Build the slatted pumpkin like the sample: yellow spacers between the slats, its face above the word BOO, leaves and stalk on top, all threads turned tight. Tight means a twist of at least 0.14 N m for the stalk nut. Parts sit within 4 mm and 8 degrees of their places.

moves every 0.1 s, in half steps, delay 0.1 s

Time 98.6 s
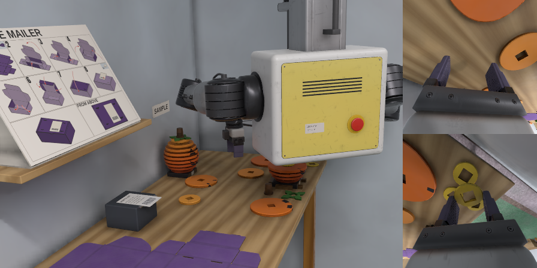C514 R596633709500600500592500538051e659580655 L528632704500600500524500403074e490559637

R378458508500424500500
R390462504500430500500
R408470504502442500500
R438488502502460500500
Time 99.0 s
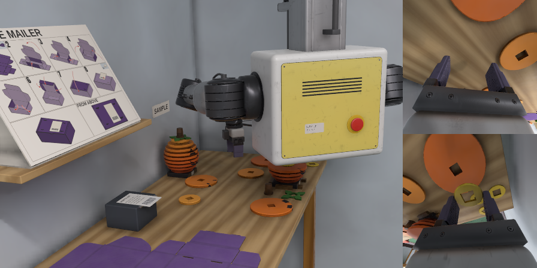C514 R572625710500600500561500579051e639574661 L528632704500600500524500403074e490559637

R466504502500478500500
R488506502
hold
hold
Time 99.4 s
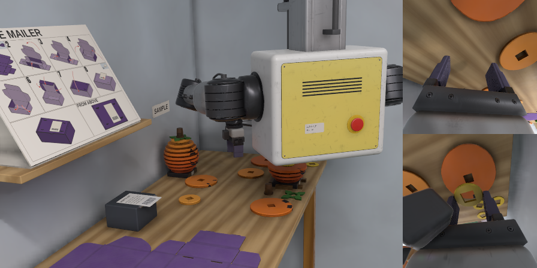C514 R565624711500600500549500587051e631573662 L528632704500600500524500403074e490559637

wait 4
R500518500
R498538500
R498564498
R498576498500502500500
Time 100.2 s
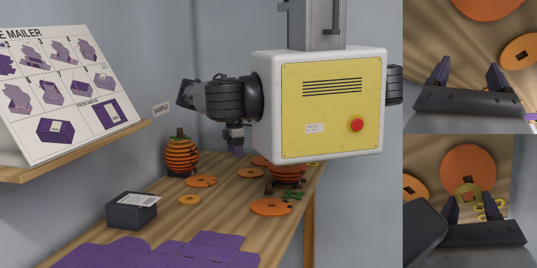C514 R565628711500600500549500587051e630575662 L528632704500600500524500403074e490559637

R500570498
R500548500500500500510
R500524500500500500509
hold
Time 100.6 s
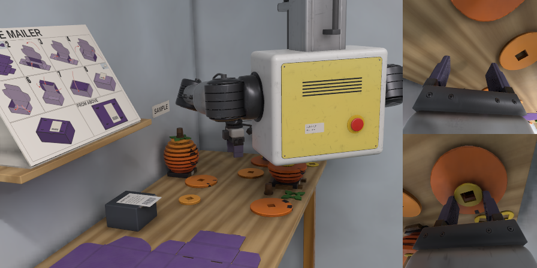C514 R565641710500600499550500587051e627582660 L528632704500600500524500403074e490559637

hold
hold
hold
hold
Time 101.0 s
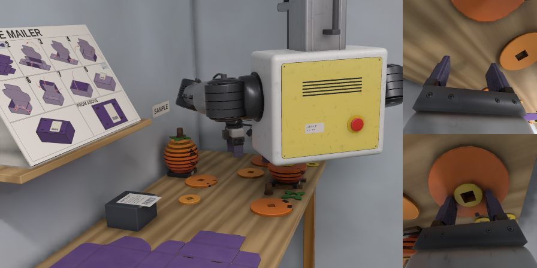C514 R565642711500600500550500587060e627582660 L528632704500600500524500403074e490559637

hold
R504484503500494500500e510486503 L508502503
R513472506500484500484e519478506 L521506505
R534472514500460500500e529476508 L538510509
R555486519500438500500 L548512510
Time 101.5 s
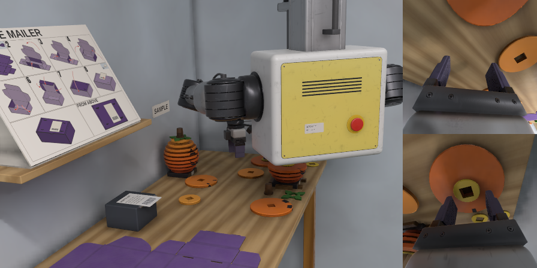C514 R566639711500600500543500590059e628580660 L530633704500600500524500403074e492559637

R568494523500422500500 L550514512
R570494525500420500500 L548514510
R555496521500434500500 L536512509
R538496513500454500500 L523506507
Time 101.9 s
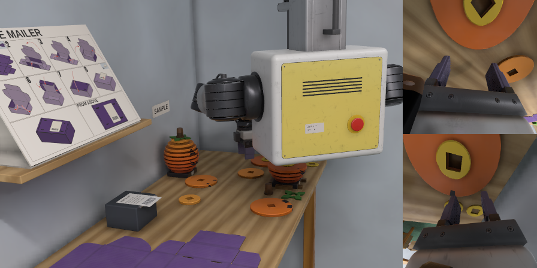C514 R580637716500600500491500600044e637577661 L540636707500600500524500403074e502563639

R517500506500476500500 L510504503
L502502500
hold
R500500500500500500500
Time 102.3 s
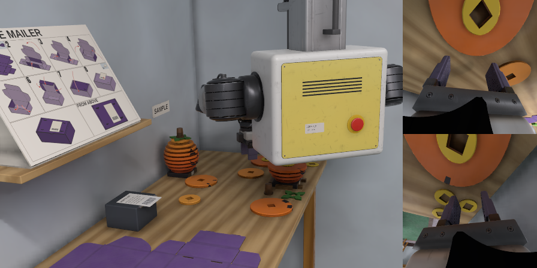C514 R583637717500600500476500597044e640576661 L542637707500600500524500403074e506565639

hold
hold
hold
R498516500 L500518500
R500534500 L500534500
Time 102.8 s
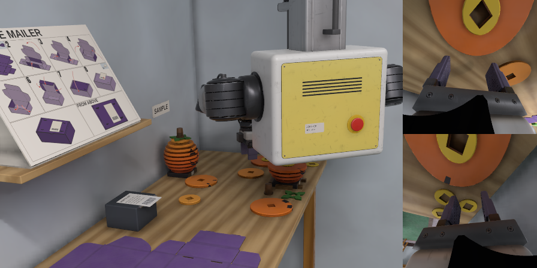C514 R583637718500600500476500597044e640576661 L542637707500600500524500403074e506565639

R500542498 L502542498
R499536496 L502536498
R492520497 L506522501
R488508498 L513508504
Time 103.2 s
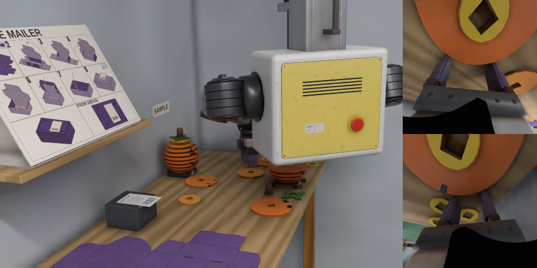C514 R583645717500600500476500597044e638580660 L543645707500600500524500403074e510570638

R490500499
L510500501
hold
hold
R491480495 L510478499
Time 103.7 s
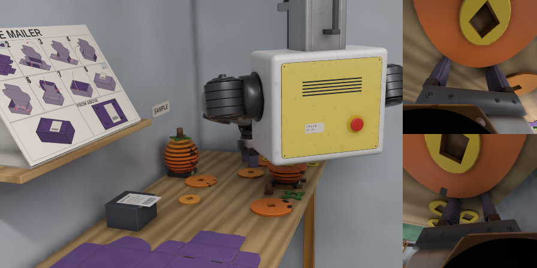C514 R583645717501600500476500597044e637580660 L543645708499600500525500403074e512571638

R491458491 L509456495e475460507
R493430477 L512430480e444434507
R496416456e555460503 L515416460e426424506
R497412434 L518412437e419420498
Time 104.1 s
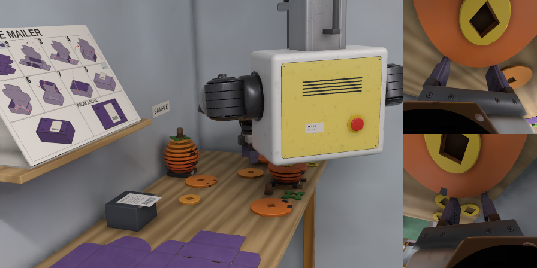C514 R583638716501600500476500597044e641577660 L543638706499600500525500403074e506564639

R500418421 L518418425499502496500e427424493
R501422417 L520420419
R501420417 L520420421
R501420417 L520418421
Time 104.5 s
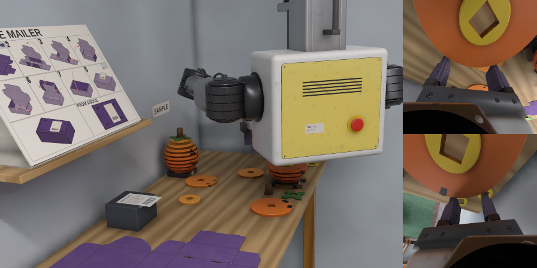C514 R585621702501600501477500597044e654570660 L545621692499600500524501403074e490549638

R501422417 L520420421e461436483
R503430411 L521428415e467438482
R504440405 L522440408e471446482
R505462397 L523462398e474462483
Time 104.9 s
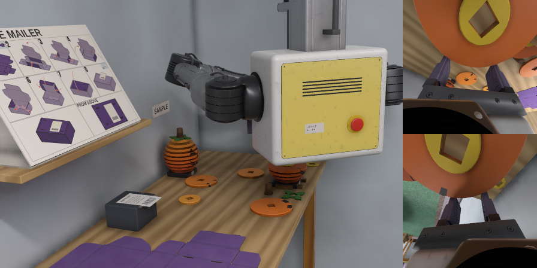C514 R587606685501600501477500597044e663564658 L547606676499600500524501403074e482535634

R506482390 L524482392e480474486
R505496386 L524494390e489484491
R506500392 L523498396e495488495
R503500413 L519498417e502490498
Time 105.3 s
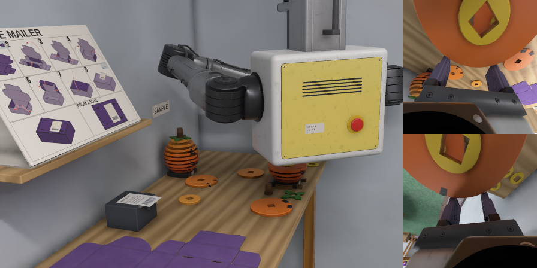C514 R590601664502600501477500597044e670563655 L550601654499600500525501403074e477529631

R500500439 L517500443
R496500468 L512498470
R492500487
hold
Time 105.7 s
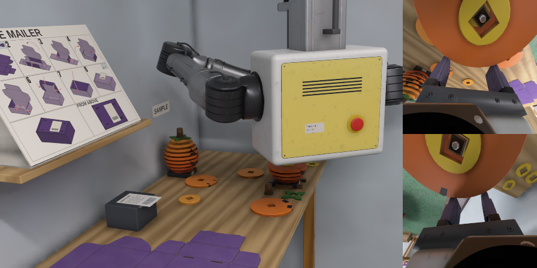C514 R592601651501600500476500597044e672564653 L552601642499600500525500403074e477527630

R492498497 L508498501
hold
hold
R492514497 L510514501
R494530497 L510528501
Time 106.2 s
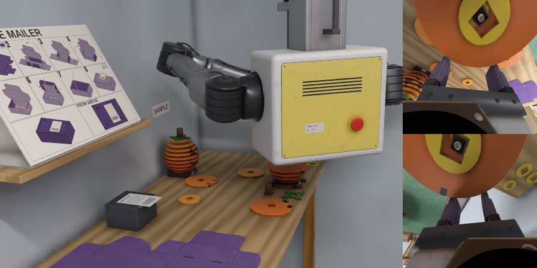C514 R592601651501600500476500597044e672564653 L552602641499600500524500403074e477527630

R494534497 L510534499
R492530497 L510528499
R492526497 L508526501
R492524499 L508524501
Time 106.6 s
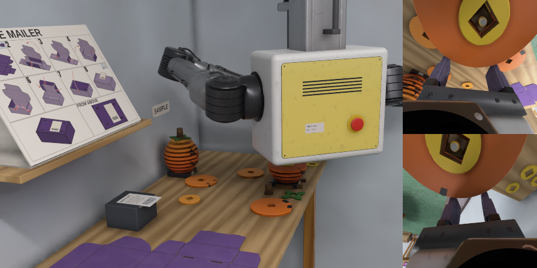C514 R592608651502600500476500597044e673568652 L552608641499600500524500403074e477532632

R492528499 L508528501
R492536497 L510534501
R492550497 L508548501e513528508
R492560497e497526494 L508560501e515534510
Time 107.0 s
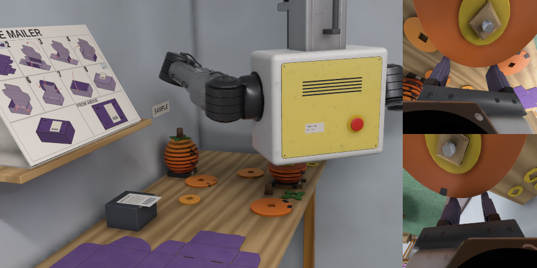C514 R592615651502600500476500597044e673571651 L552615641499600500524500403074e478536633

R492554497 L508554499
R494540497501498504508 L508538499502500498507
R498520500 L504520499
R502508502 L500506500
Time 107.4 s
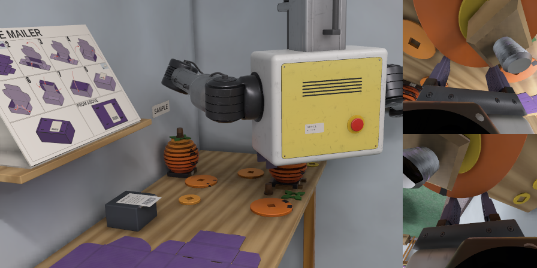C514 R592625651501600500476500597044e673576650 L552625641499600500525500403075e480542634

R502500502 L498500500500502498500
hold
hold
hold
hold
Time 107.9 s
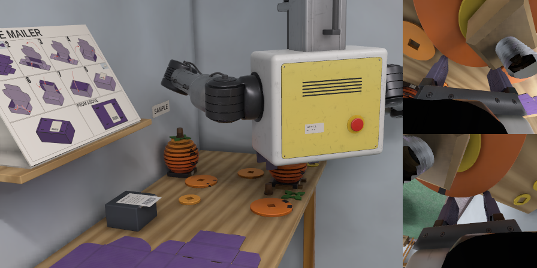C514 R592626651500600500476500597052e674576649 L552626641500600500524500403081e480543634

hold
R509486505500504500500 L498494498
R516474516500512500512 L494486497
R521482540500530500500 L489482495500502500500
R520500562500550500500 L483484492500504500492
